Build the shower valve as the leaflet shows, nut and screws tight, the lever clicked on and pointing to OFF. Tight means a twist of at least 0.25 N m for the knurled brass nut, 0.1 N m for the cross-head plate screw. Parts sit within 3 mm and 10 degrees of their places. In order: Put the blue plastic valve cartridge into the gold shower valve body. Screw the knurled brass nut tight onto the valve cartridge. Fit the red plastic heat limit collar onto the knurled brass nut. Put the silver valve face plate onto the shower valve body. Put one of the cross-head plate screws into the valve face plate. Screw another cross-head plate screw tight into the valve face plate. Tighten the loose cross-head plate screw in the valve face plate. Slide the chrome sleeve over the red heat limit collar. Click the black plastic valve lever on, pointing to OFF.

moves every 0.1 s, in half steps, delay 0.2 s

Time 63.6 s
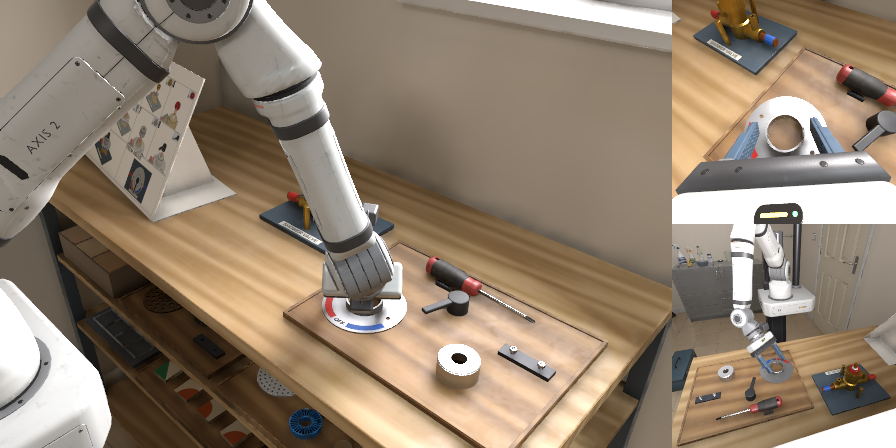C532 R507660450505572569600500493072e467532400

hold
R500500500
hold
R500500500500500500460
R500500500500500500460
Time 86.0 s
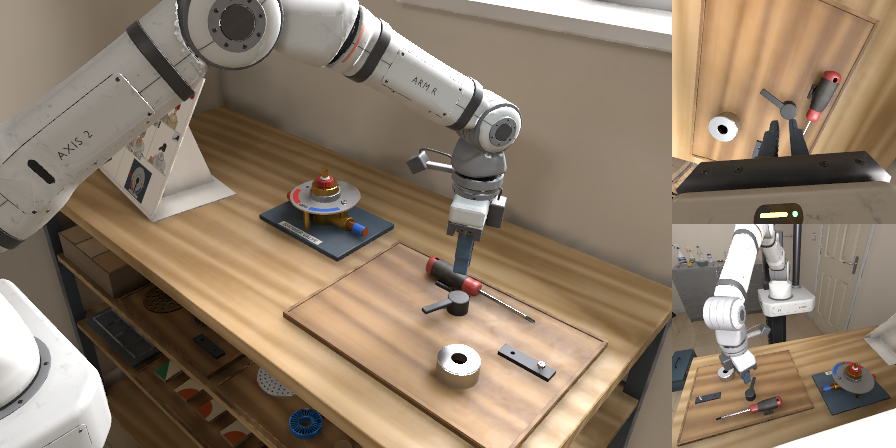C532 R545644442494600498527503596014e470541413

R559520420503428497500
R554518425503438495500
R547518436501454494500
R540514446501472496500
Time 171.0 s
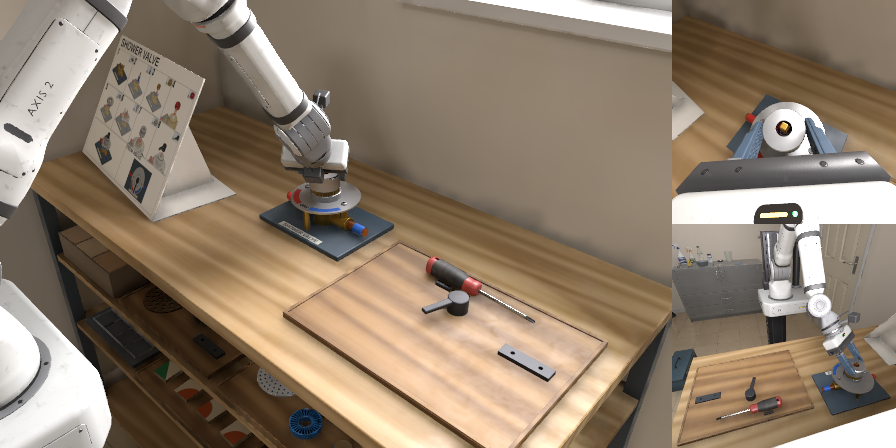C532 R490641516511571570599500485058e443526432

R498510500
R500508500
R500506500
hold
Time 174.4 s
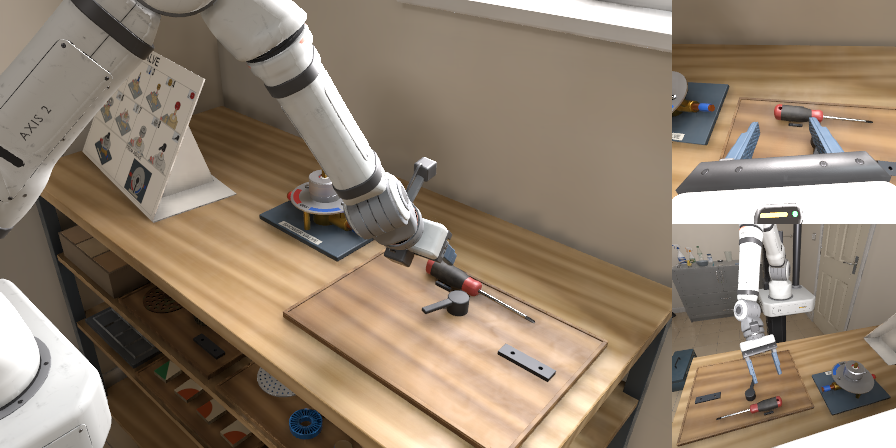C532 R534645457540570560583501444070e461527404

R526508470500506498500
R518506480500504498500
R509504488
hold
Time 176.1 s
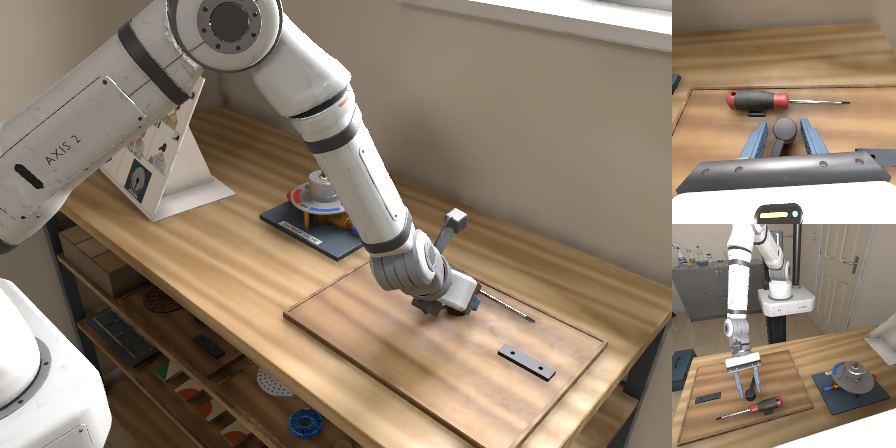C532 R545660448545569556578500438046e472538402

R500500500500500500460
R500500500500500500460
R500500500500500500461
hold
hold
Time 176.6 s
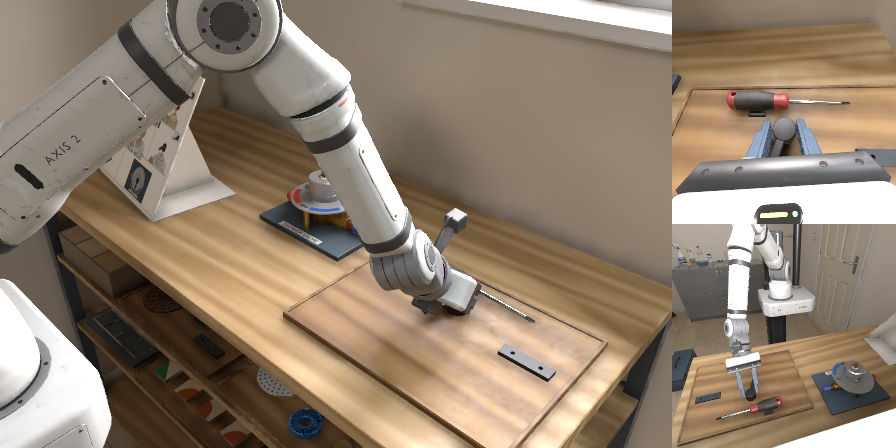C532 R545660448545569556578500438033e472538402

R500496500
R498474500
R491450502
R463434515500498500500
R432434530500496502500
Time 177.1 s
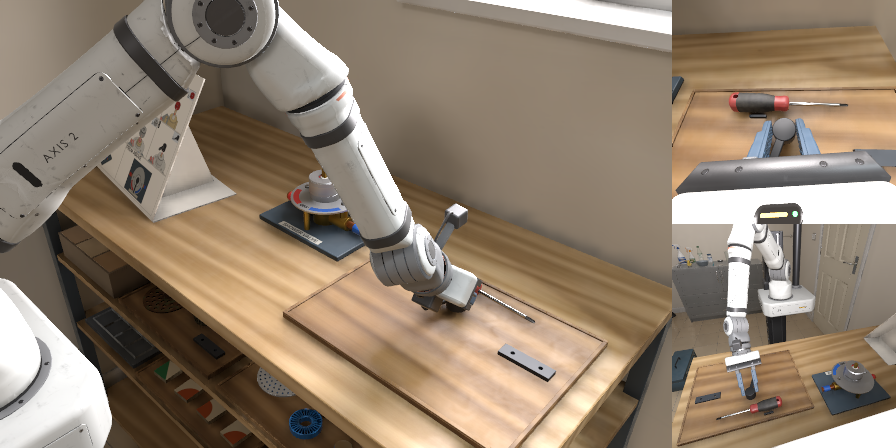C532 R545656448545569556578500438032e471537402

R407444542499494506500
R393456547496492507500
R390462553496490509500
R393466557496488507500
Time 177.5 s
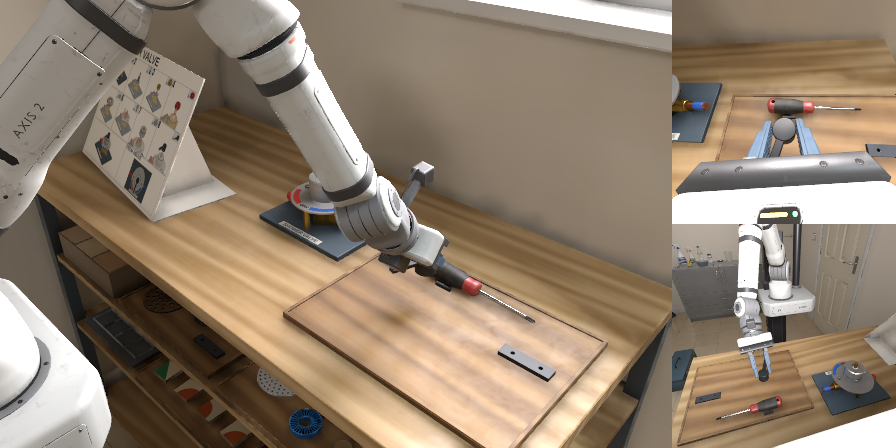C532 R529643455542571557580501440032e459524403

R400466570497486505500
R411464583500484502500
R425462594500482500500
R439462602503482497500
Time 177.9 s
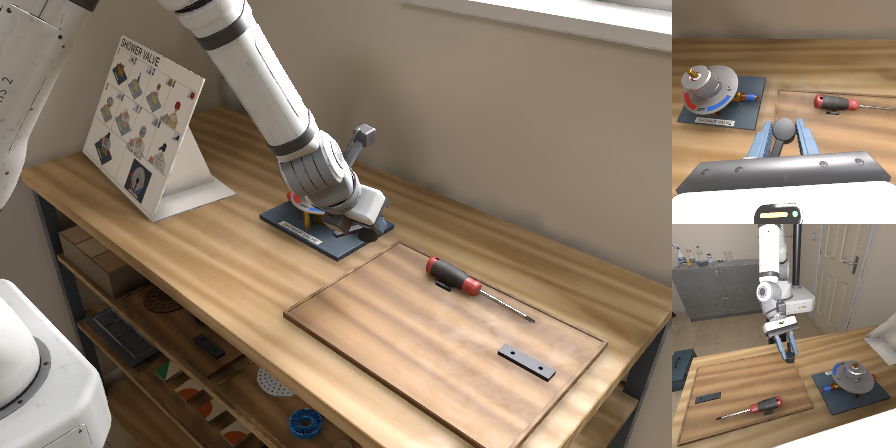C532 R507636468534574558585503447032e444515408

R454464610505484495500
R466466611505486495500
R475470605505490495500
R480476594505492495500
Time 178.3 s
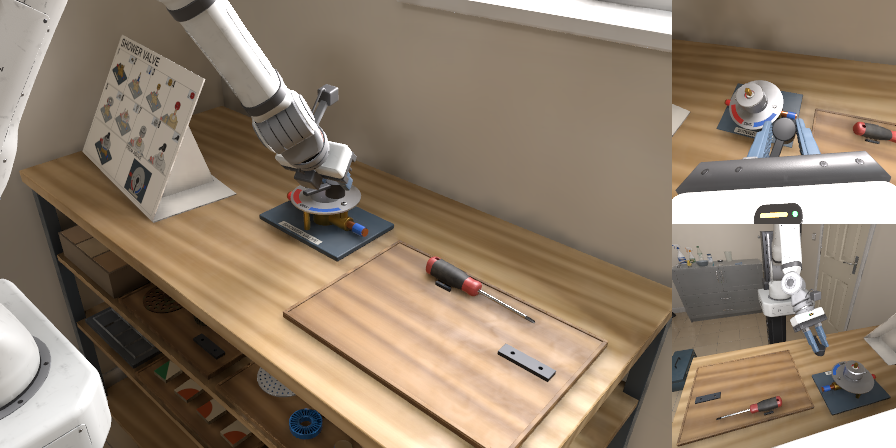C532 R494627493528572564591501459032e434512416

R483486582505492495500
R488496571505492497500
R491512553502494499500
R493524535500496500500
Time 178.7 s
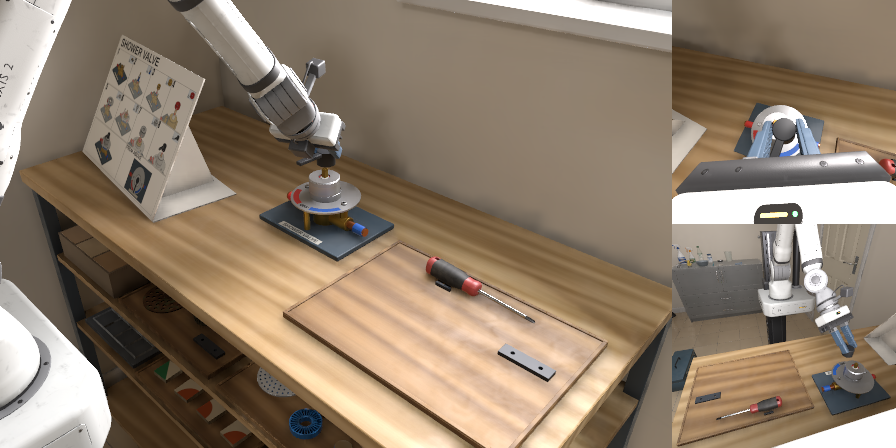C532 R491624510527569567593500463032e432514422

R496526517
R499520504
R500512498
hold
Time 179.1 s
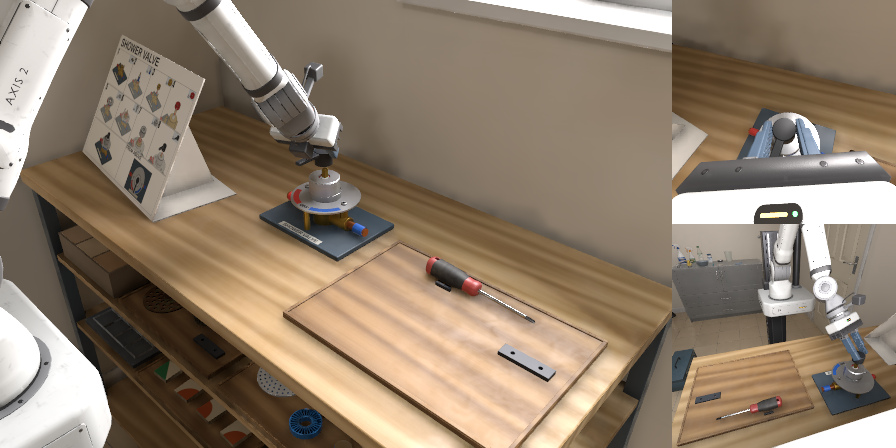C532 R490629516525569568594500466032e434518428

hold
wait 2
R500500500500502502500
R498502500
R498506500500502500500
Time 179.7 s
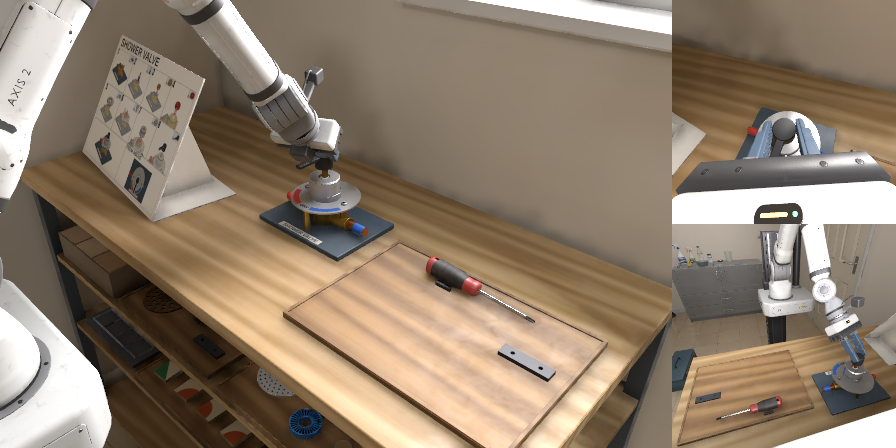C532 R490630516525569568594500466032e435519429

R500510500
R500512500
R500512500
R499512498
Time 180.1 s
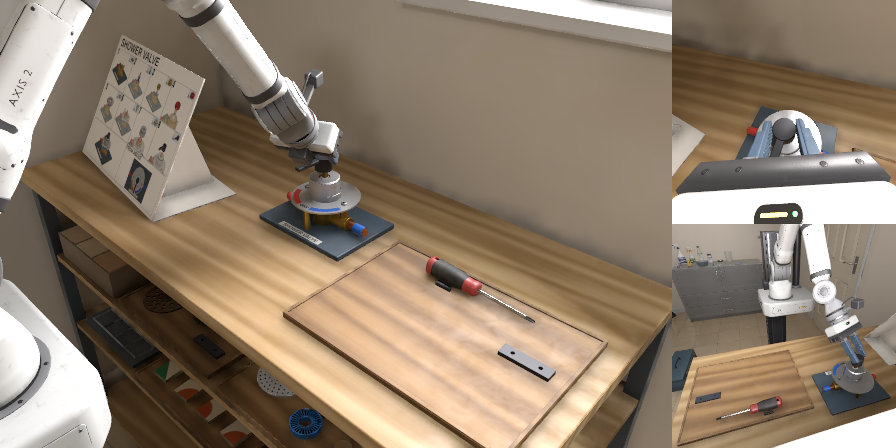C532 R490632516526569568593500464032e435520430

R499516498
R497512497
R497506497
R497504497
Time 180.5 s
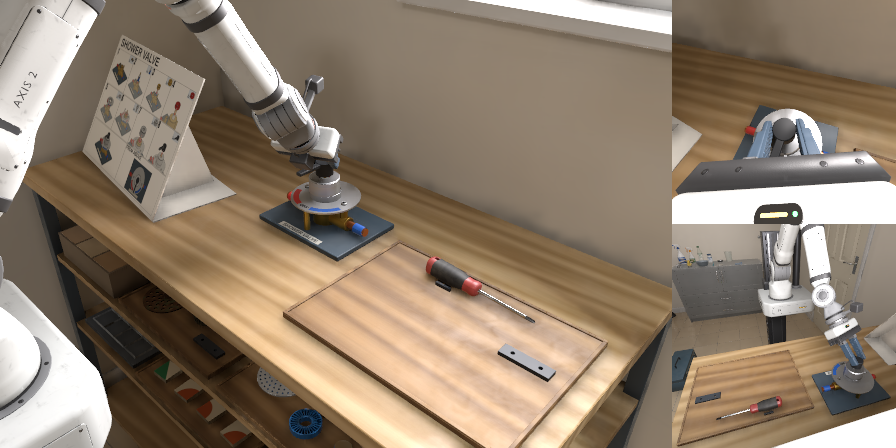C532 R490634516526569568593500464032e436521431

hold
hold
hold
R497506497
R497510497
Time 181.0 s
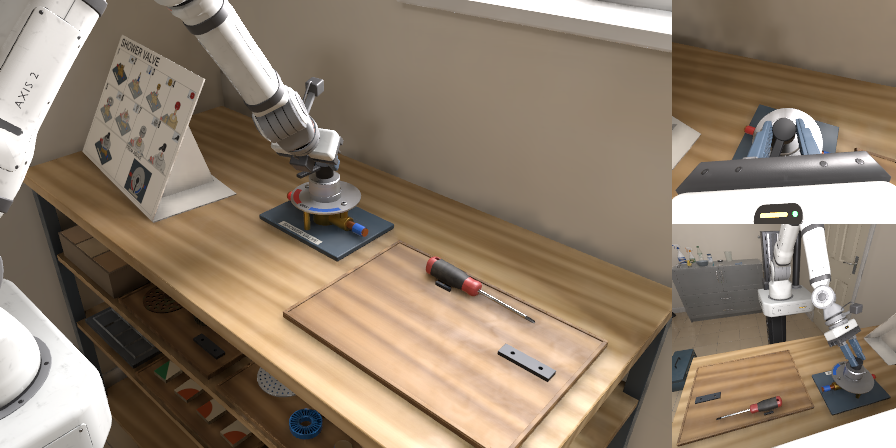C532 R490635516526569568593500464032e436521431

R497516497
R497520497
R497526497
R497530497
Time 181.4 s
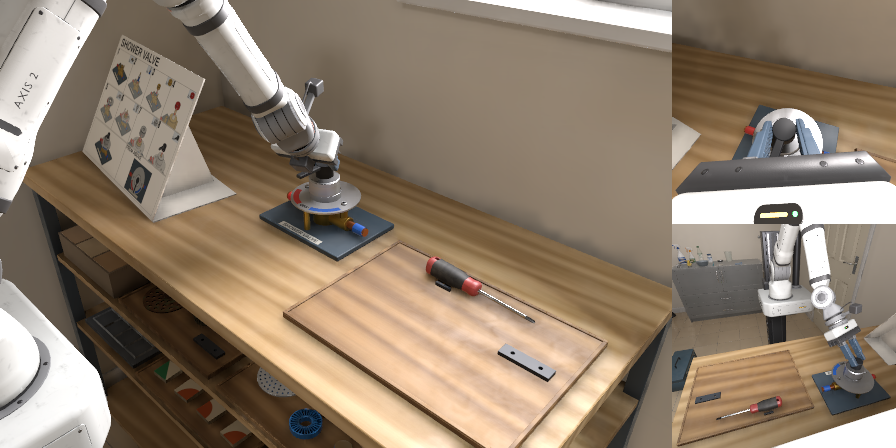C532 R490635516526568568593500464032e437522431

R496534499
R496538499
hold
hold
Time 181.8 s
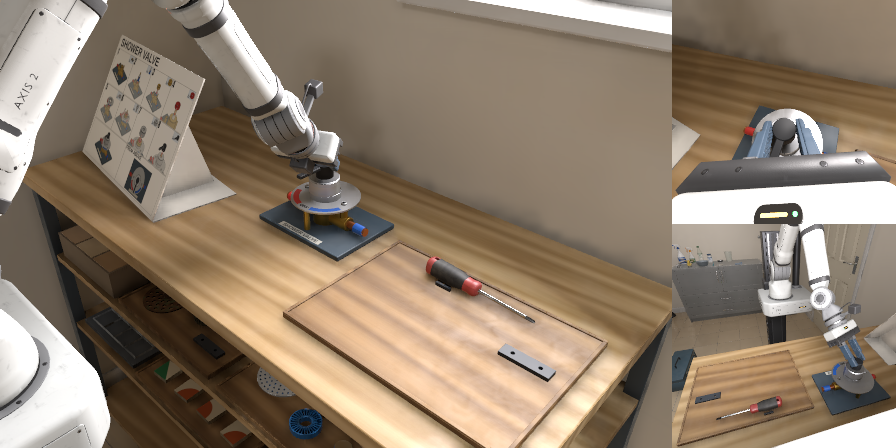C532 R490635516527567569593500464033e437522432

R497532497
R497524497
R497516497
R497510497
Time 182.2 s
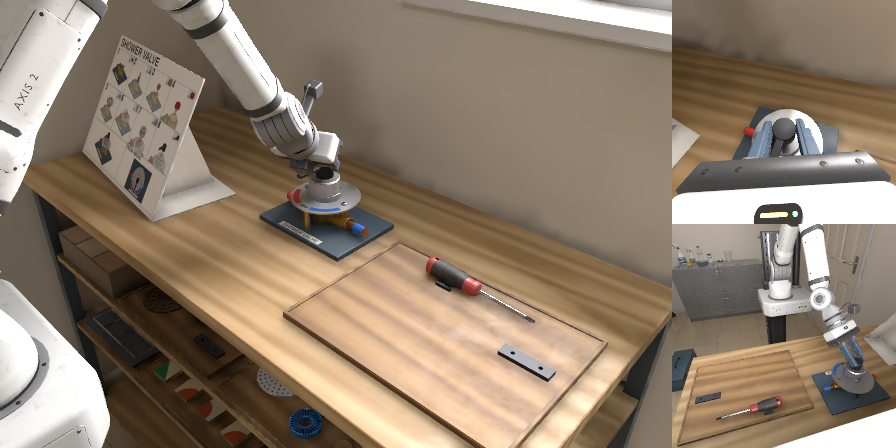C532 R490635516527566570593500464032e437522432

R497502497
R497496497
R497494497
hold
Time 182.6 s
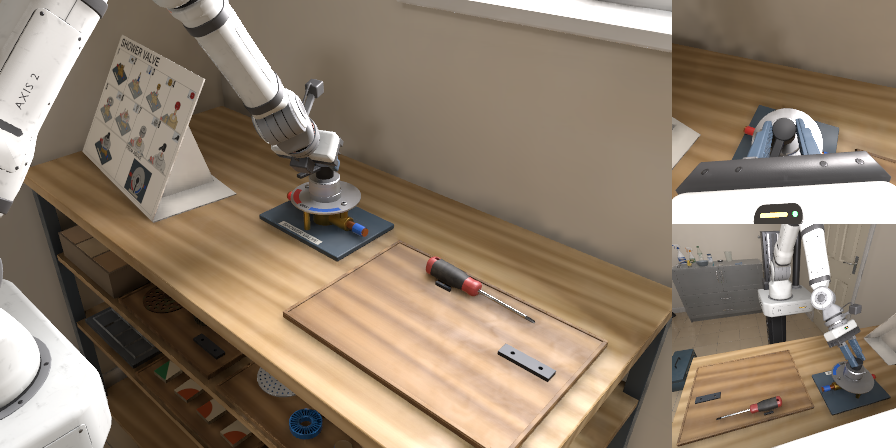C532 R490635516526568568593500464032e437522431

hold
R499498498500500500500
hold
hold
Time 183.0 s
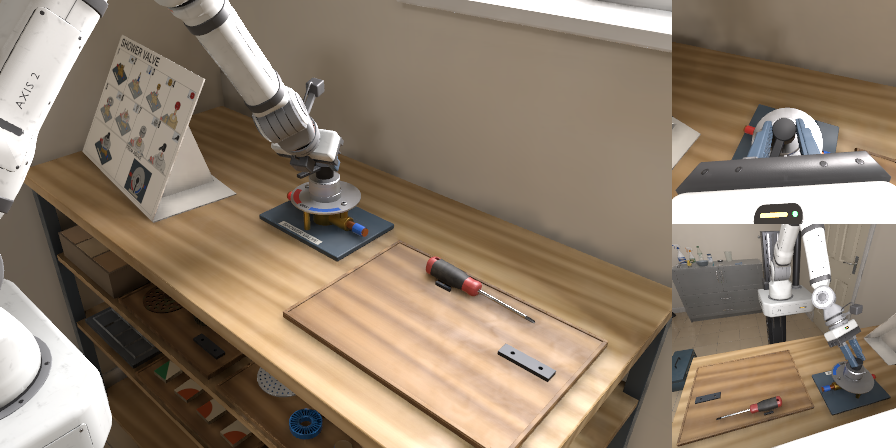C532 R490635516526569568593500464032e437522431

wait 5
R500498500500500500512
hold
hold
hold
hold
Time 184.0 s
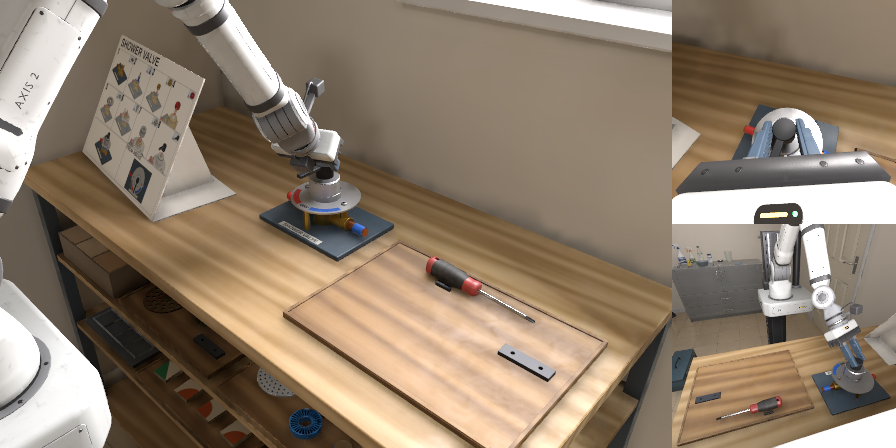C532 R490635516526569568593500464035e437522431

R494488492
R488466481
R478444466
R469434451
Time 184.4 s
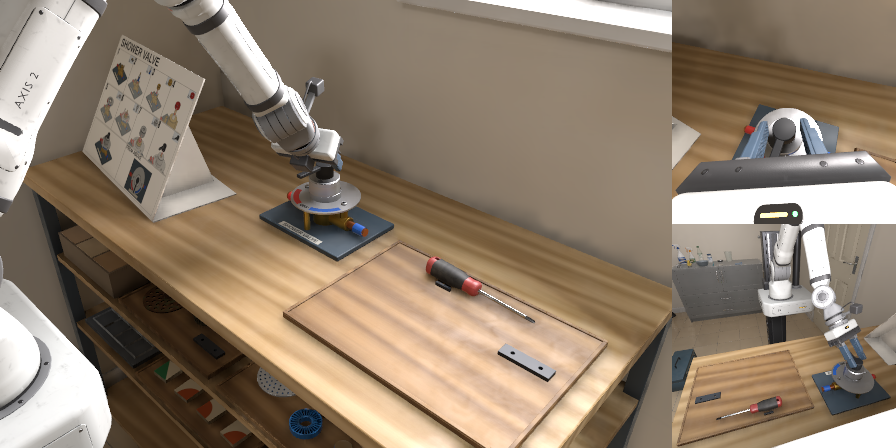C532 R490634516526569568593500464044e436521431

R466436446
R468442447
R472452454
R476460463
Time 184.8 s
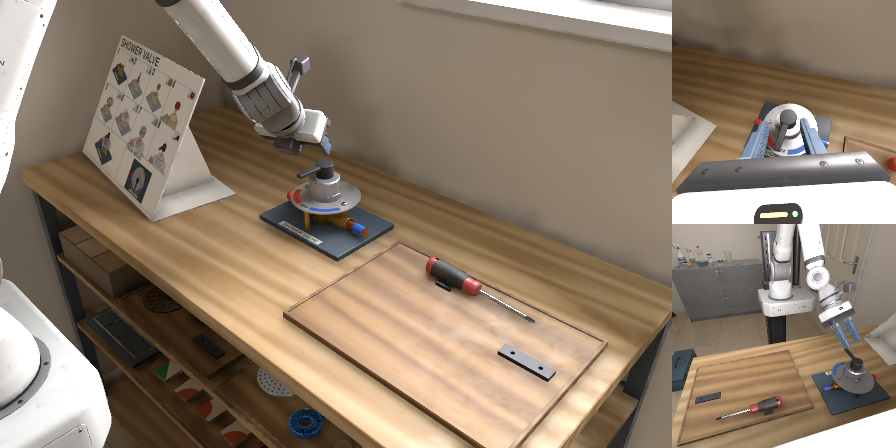C532 R484621507526569568593500464044e428511420

R482470473
R488478481
R493488488
hold
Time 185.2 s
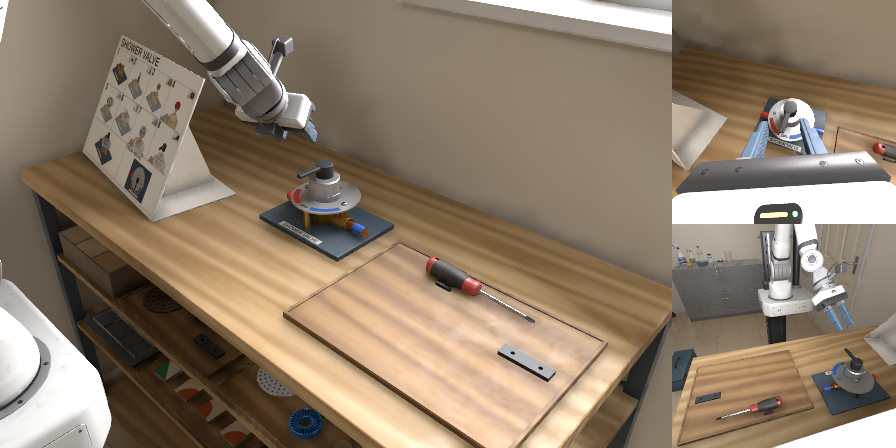C532 R479612498526569568593500464044e420505410

hold
R500500500
hold
hold
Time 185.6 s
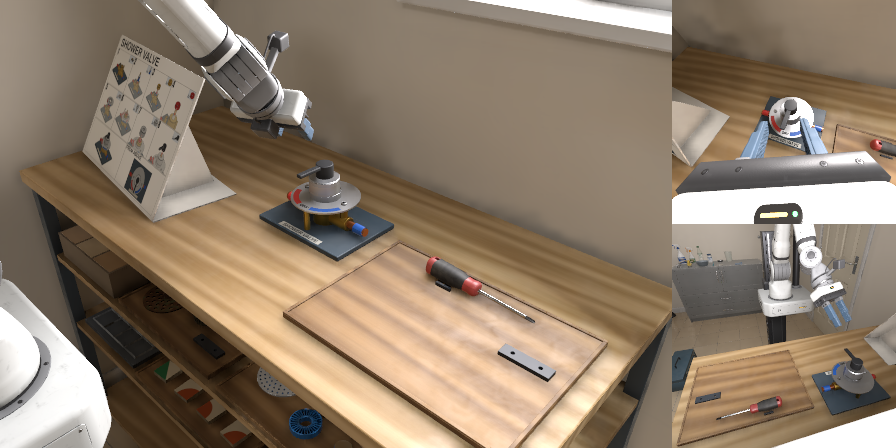C532 R478611497526569568593500464044e419504408

hold
hold
hold
hold
